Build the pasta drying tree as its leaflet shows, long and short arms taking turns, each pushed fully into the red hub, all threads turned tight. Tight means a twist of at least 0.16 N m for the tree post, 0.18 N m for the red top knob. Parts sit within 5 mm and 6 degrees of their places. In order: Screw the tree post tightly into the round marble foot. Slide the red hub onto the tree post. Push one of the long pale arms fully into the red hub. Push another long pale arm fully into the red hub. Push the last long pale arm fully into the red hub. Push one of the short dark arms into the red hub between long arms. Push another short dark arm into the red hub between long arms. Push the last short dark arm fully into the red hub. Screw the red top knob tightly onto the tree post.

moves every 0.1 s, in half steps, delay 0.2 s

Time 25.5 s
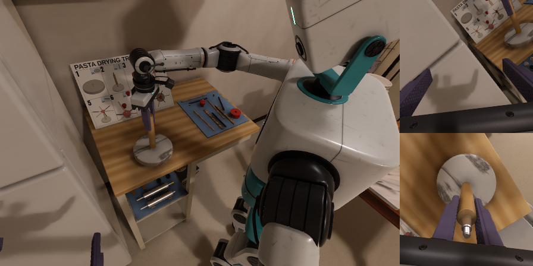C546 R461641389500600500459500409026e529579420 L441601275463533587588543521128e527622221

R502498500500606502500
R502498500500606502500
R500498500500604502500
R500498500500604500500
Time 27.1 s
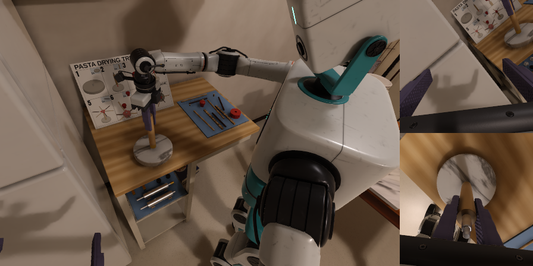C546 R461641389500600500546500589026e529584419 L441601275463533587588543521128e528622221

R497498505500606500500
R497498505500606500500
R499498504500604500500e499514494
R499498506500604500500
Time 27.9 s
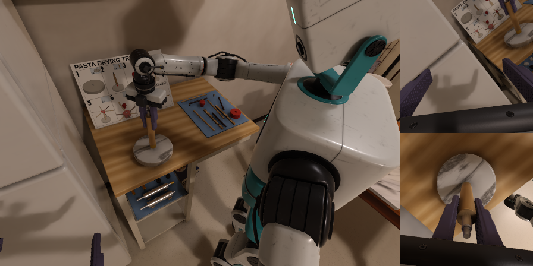C546 R461641388500600500590500457026e529588417 L441601275463533587588543521128e528622221

hold
hold
hold
R500500500
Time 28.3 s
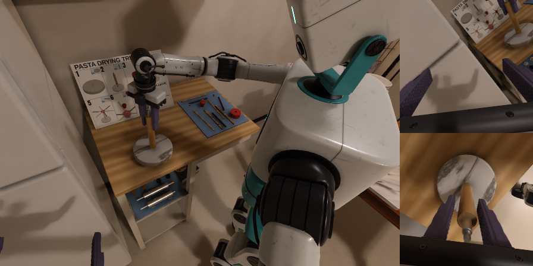C546 R461641389500600499587500451040e529588418 L441601275463533587588543521128e528622221

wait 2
R500500500500456500500
R500500500502412500500
R500500500500400500500
R500500500500398500500
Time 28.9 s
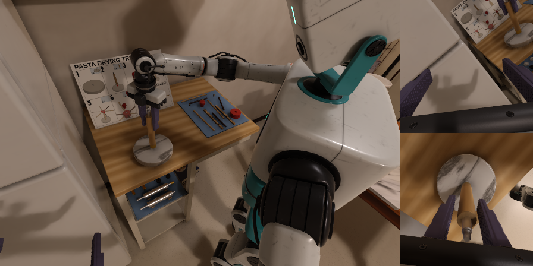C546 R461641389500600499596500472040e529587418 L441601275463533587588543521128e528622221

R500498502500398500500
R500500500500398500500
R500500500500398500500
R500500500500396500500
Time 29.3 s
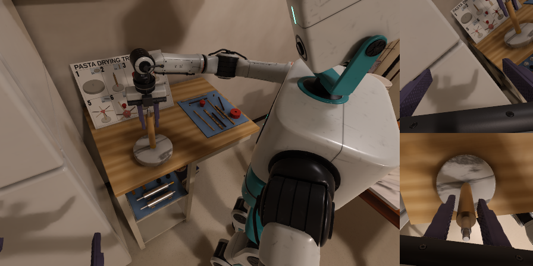C546 R461641389501600500588499548040e529584418 L441601275463533587588543521128e528622221

R498500500500396500500
R500500502500398500500
R500500500498398500500
R500500500500398500500
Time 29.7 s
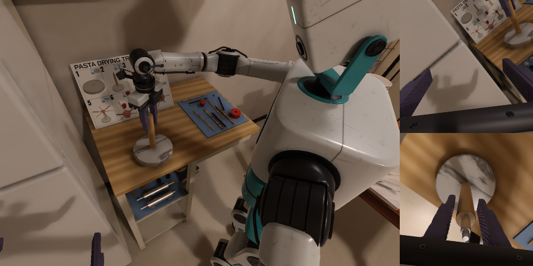C546 R461641389501600501527499596040e529582418 L441601275463533587588543521128e528622221

R500500500500398500500
R500500498500398500500e500502500
R500500500500398500500
R500500500500396500500
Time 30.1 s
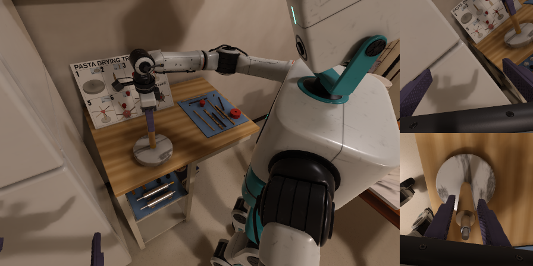C546 R461641389500600501452499587040e529582419 L441601275463533587588543521128e528622221

R498498500500396500500
R500500500500398500500
R500500500500398500500
R500500500500398500500
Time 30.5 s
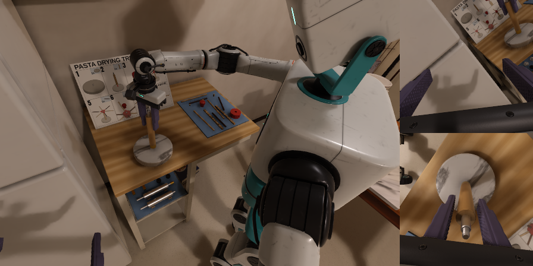C546 R461641389500600501404499527040e529580420 L441601275463533587588543521128e527622221

R500500500500398500500
R500500500500398498500
R500500500500398498500
R500500500500396500500
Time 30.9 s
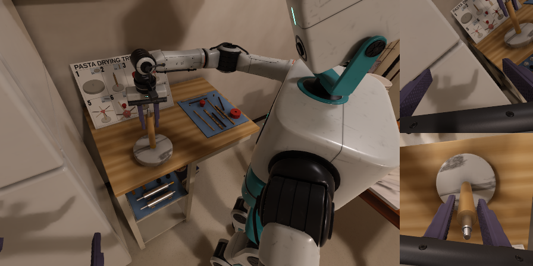C546 R461641389499600500413499451040e529579420 L441601275463533587588543521128e527622221

R500500500500396500500
R500500500500404500460
R500500500500438500500
R500500500500474500500
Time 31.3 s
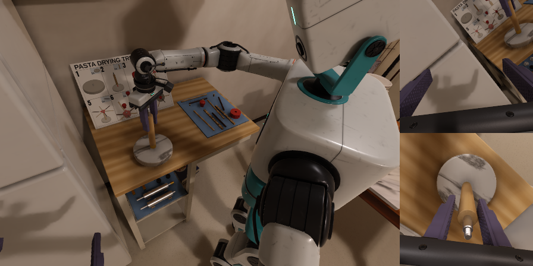C546 R461641389500600500473500404040e529578420 L441601275463533587588543521128e527622221

hold
hold
hold
hold
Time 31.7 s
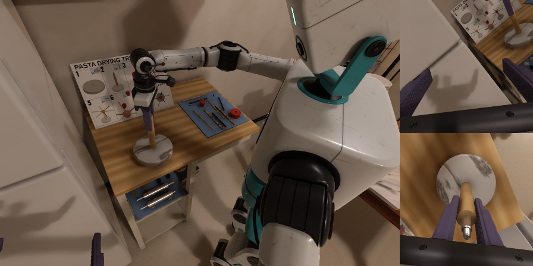C546 R461641389500600500493500400026e529578420 L441601275463533587588543521128e527622221

hold
R500500502500544500500
R500500502500588500500
R500500502500602500500e500512498
R500500502500602500500
R500500502500604500500
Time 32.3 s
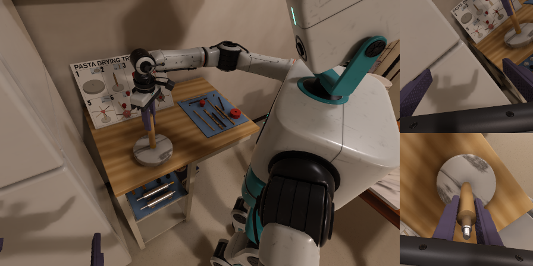C546 R461641389500600500452500412026e529579420 L441601275463533587588543521128e528622221

R500500502500604500500
R500500502500602500500
R500500502500602500500
R500500502500604500500
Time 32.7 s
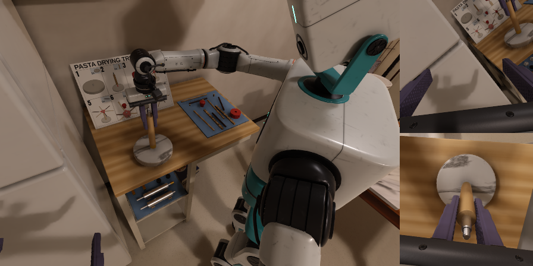C546 R461641389500600500404500472026e529580420 L441601275463533587588543521128e528622221

R500500502500604500500
R500500502500602500500
R498500502500602500500
R498500502500602500500
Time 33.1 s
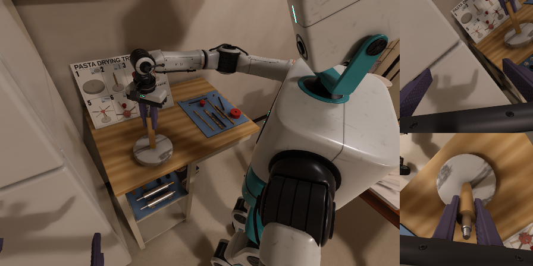C546 R461641389500600500413500548026e529581419 L441601275463533587588543521128e528622221

R498500502500604500500
R498500502500604500500
R498500502500602500500
R498500502500602500500e499514496
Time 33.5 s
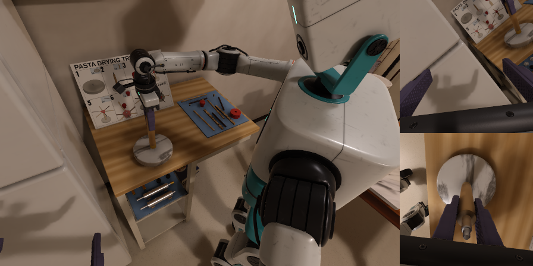C546 R461641389500600500473500596026e529582419 L441601275463533587588543521128e528622221

R498500502500604500500
R498500502500604500500
R498500502500602500500
R498500502500602500500
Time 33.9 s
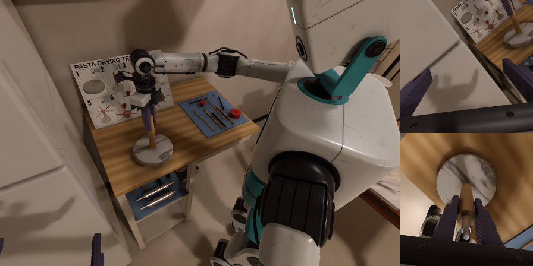C546 R461641389501600500549500587026e529584418 L441601275463533587588543521128e527622221

R498500502500604500500
R498500502500604500500
R499500504500604500500
R499500504500602500500
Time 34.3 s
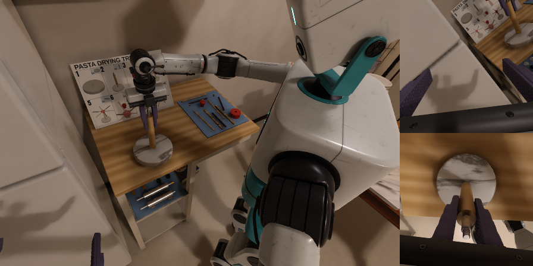C546 R461641389500600500596500527026e529586418 L441601275463533587588543521128e527622221

R499500504500596500514
R501500504500564500500
R501500504500526500500
hold
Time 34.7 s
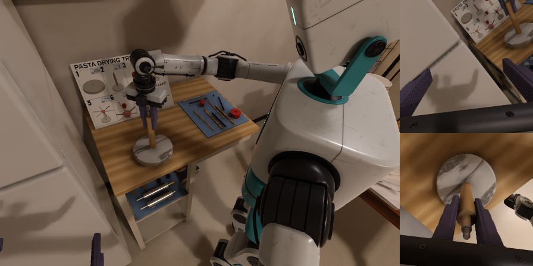C546 R461641389500600500590500456026e529587418 L441601275463533587588543521128e527622221

hold
hold
R500500498500500500500
hold
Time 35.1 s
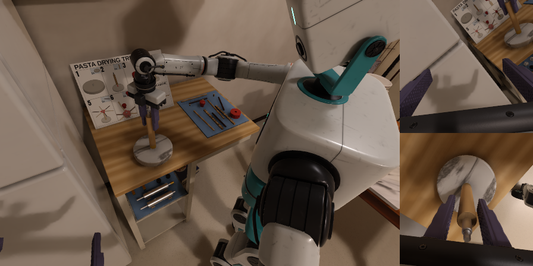C546 R461641389500600500587500451040e529587418 L441601276463533587588543521128e527622221

hold
hold
R500500498500456500500
R500500498500412500500
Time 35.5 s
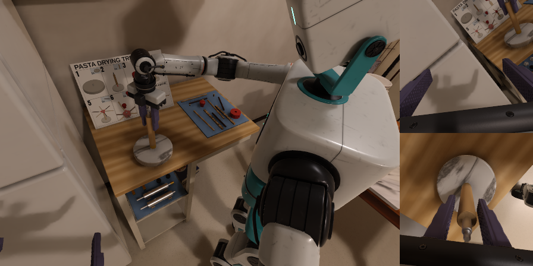C546 R461641389500600500587500451040e529587418 L441601275463533587588543521128e527622221

R500500500500398500500
R500500502500398500500
R500500500500398500500
R500500500500398500500
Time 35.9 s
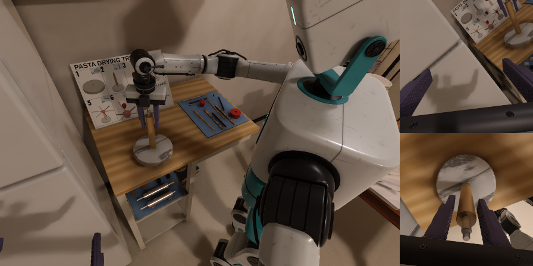C546 R461641389500600500598500520040e529585418 L441601275463533587588543521128e527622221

R500500500500398500500e498498498
R498498502500398500500
R500500500500396500500
R500500500500396500500
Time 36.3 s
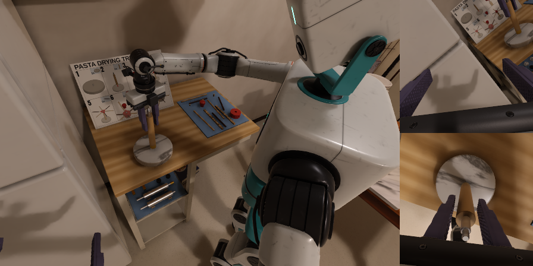C546 R461641389501600500555499584040e529584418 L441601275463533587588543521128e528622221

R500500500500398500500
R500500500500398500500
R500500500500398500500
R500500500498398500500
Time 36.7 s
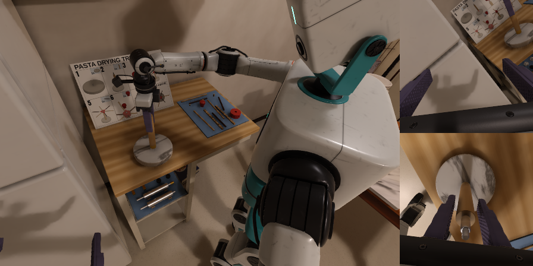C546 R461641389500600501479499598040e529582419 L441601275463533587588543521128e528622221

R500500500500396500500
R500500500500396500500
R500498498500398500500
R500500500500398500500
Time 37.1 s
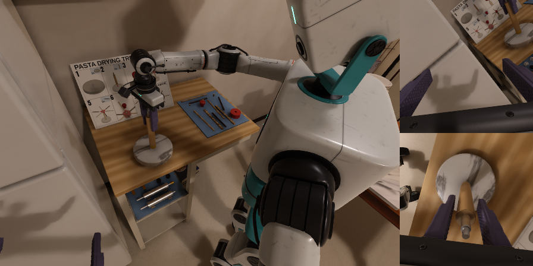C546 R461641389500600501416499554040e529581420 L441601275463533587588543521128e528622221

R500500500500398500500
R500500500500398500500
R500500500500398500500e498504498
R498500502502398500500
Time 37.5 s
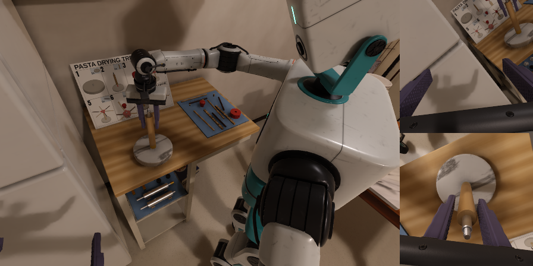C546 R461641389499600500402499478040e530579420 L441601275463533587588543521128e528622221

R500500500502398500500
R500500500500398500500
R500500500500396500500
R500500500500404500460
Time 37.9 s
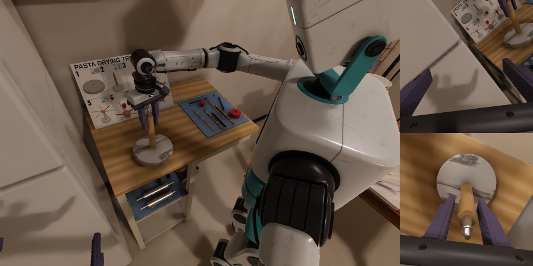C546 R461641389499600500446500416040e530579420 L441601275463533587588543521128e527622221

R500500500500438500500
R500500500500474500500
hold
hold
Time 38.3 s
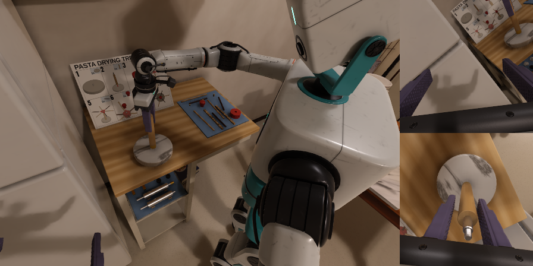C546 R461641389499600500492499400037e530579421 L441601275463533587588543521128e527622221

hold
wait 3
R500500502500544500500
R500500502500588500500
R500500502500602500500
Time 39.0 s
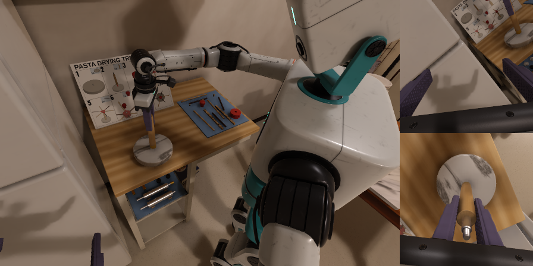C546 R461641389499600500488500401026e530579420 L441601275463533587588543521128e528622221

R500500502500604500500
R500500502500604500500
R500500502500604500500
R500500502500604500500
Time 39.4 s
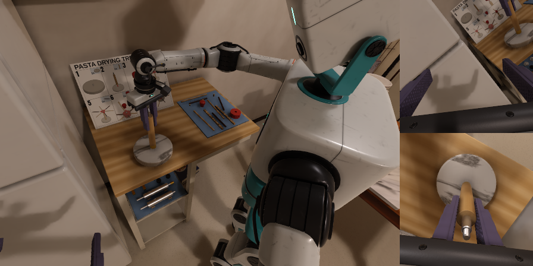C546 R461641389499600501423500437026e529579420 L441601275463533587588543521128e527622221

R500500502498604500500e500510500
R500500502500604500500
R500500502500604500500
R500500502500604500500
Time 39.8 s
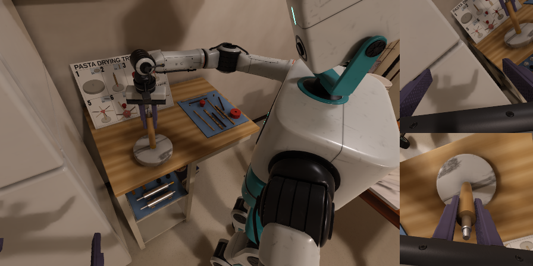C546 R461641389500600501401500511026e529580419 L441601275463533587588543521128e527622221

R498500502500602500500
R498500502500602502500
R498500502500604502500
R498500502500604500500
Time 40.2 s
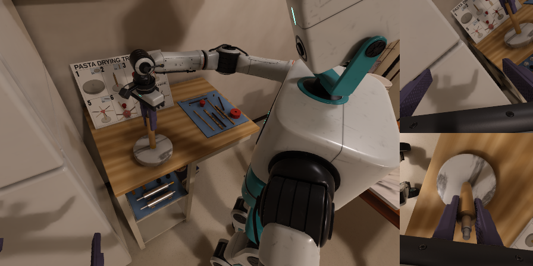C546 R461641389501600501437500578026e529581419 L441601275463533587588543521128e527622221

R498500502500604502500e502516500
R498500502500604502500
R498500502500602500500
R498500502500602500500
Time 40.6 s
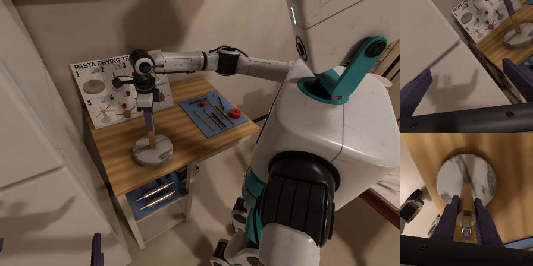C546 R461641389501600500512500599026e529584418 L441601275463533587588543521128e527622221

R498500502500604500500
R498500502502604500500
R498500502502604500500
R498500502500604500500
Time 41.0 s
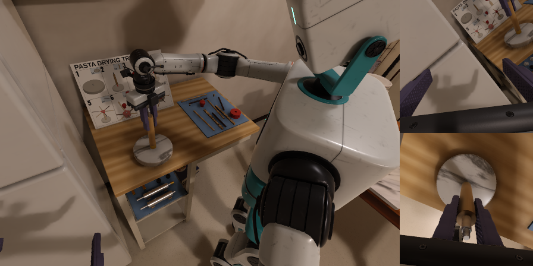C546 R461641389501600499579500562026e529585418 L441601275463533587588543521128e527622221

R499500504502602500500
R499500504502602500500
R501500504500596500514
R500500502500564500500
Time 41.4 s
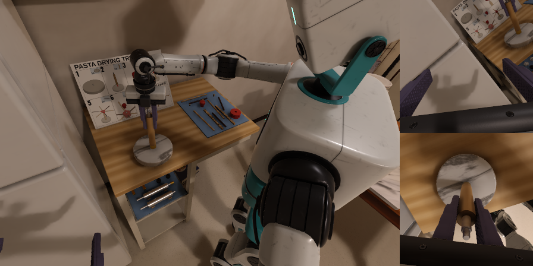C546 R461641389500600499599500488026e529587418 L441601275463533587588543521128e527622221

R500500502502528500500
hold
R500500502
hold
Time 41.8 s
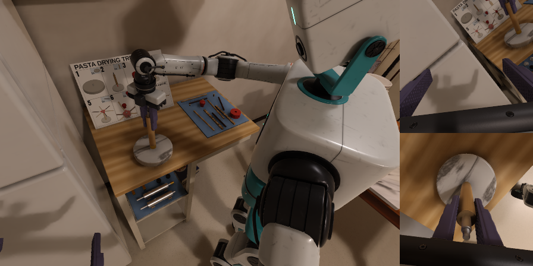C546 R461641389500600500587500450040e529587418 L441601275463533587588543521128e527622221

hold
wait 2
R500500500500456500500
R500500500500412500500
R500500500500398500500
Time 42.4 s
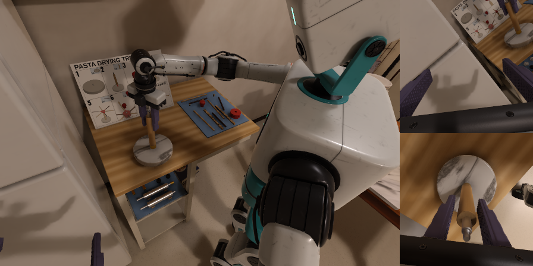C546 R461641389500600500593500463040e529587418 L441601275463533587588543521128e527622221

R500500500500398500500
R500500500500398500500e498498498
R500500500500398500500
R500500500500398500500
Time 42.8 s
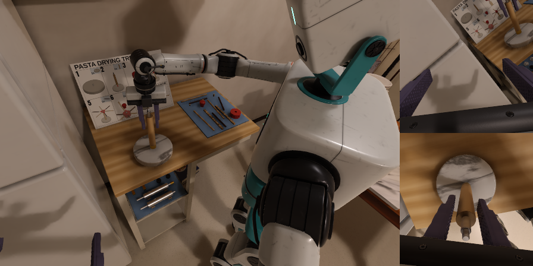C546 R461641389500600500592500539040e529585418 L441601275463533587588543521128e527622221

R498500502500398500500
R500500500500396500500
R500500500500396500500
R500500500500398500500
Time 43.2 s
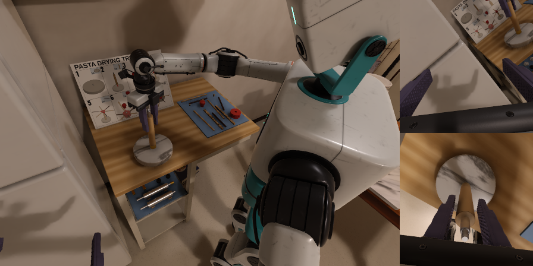C546 R461641389501600500537500593040e529584419 L441601275463533587588543521128e528622221

R500500500500398500500
R500500500500398500500
R500500500500398500500
R500500500500398500500
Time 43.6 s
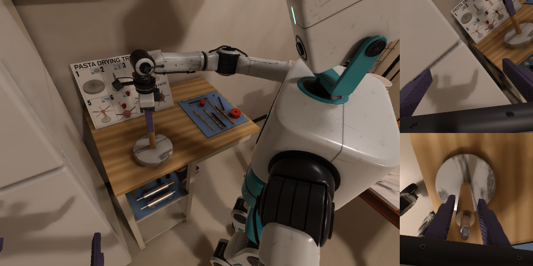C546 R461641389500600501460500592040e529582419 L441601275463533587588543521128e528622221

R500498498500398500500
R500500498500396500500
R500500500500396500500
R500500502500398500500
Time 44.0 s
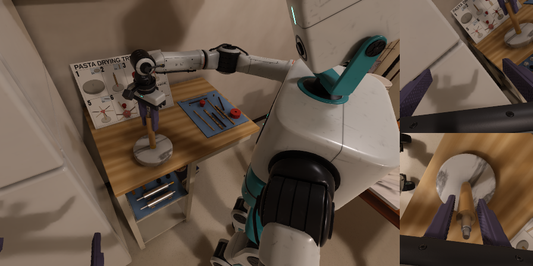C546 R461641389500600501407499536040e529580420 L441601275463533587588543521128e528622221

R500500500500398500500
R500500500500398500500e498504498
R498500500500398500500
R500500500500398500500
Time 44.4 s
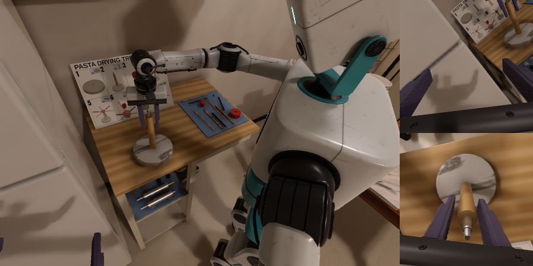C546 R461641389499600500409499460040e530580420 L441601275463533587588543521128e528622221

R500500500502398500500
R500500500502398500500
R500500500500404500460
R500500500500438500500
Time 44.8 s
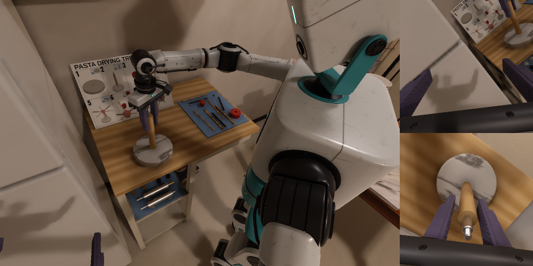C546 R461641389499600500464500407040e530579420 L441601275463533587588543521128e528622221

R500500500500474500500
hold
hold
R500500502500500500500
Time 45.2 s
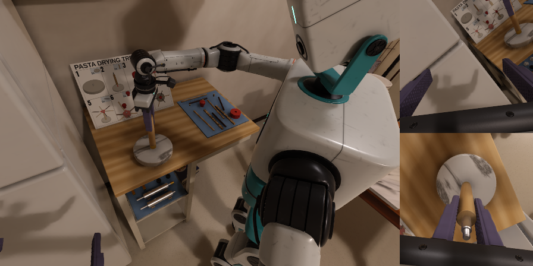C546 R461641389499600500493500400026e530579420 L441601275463533587588543521128e528622221

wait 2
R500500502500544500500
R500500502500588500500
R500500502500602500500
R500500502500604500500
R500500502500604500500
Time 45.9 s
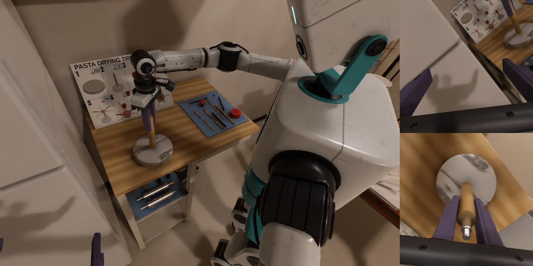C546 R461641389499600500453500412026e529579420 L441601275463533587588543521128e528622221

R500500502498604500500
R500500502498604500500
R500500502498604500500e500510500
R500500502500604500500
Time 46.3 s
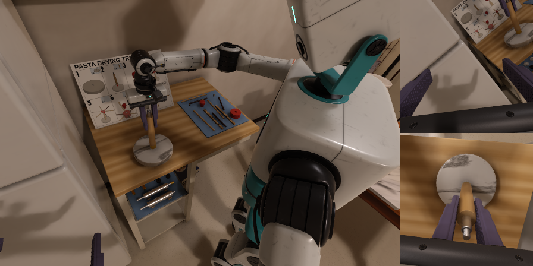C546 R461641389500600501404500472026e529580420 L441601275463533587588543521128e528622221

R500500502500602500500
R500500502500602500500
R498500502500604500500
R498500502500604502500
